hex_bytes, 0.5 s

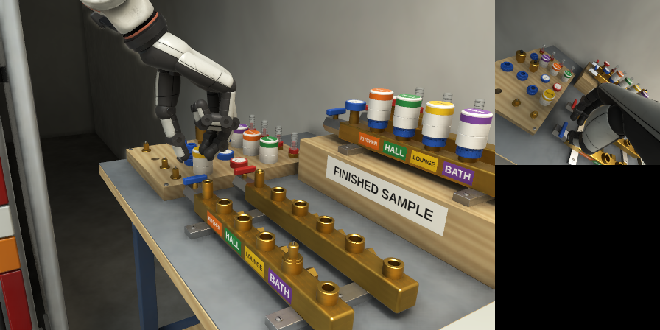R -83 224 691, 0 100 -1, 86 1 50, 22, tips 21 44 177, 33 88 178, 9 88 178, -14 57 93, -31 56 85. Base. Camera 1202, 1 34 94, 100 -2 0

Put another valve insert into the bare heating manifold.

DE281080A800800800D60800800800800800800800800800800800800800800800800800800
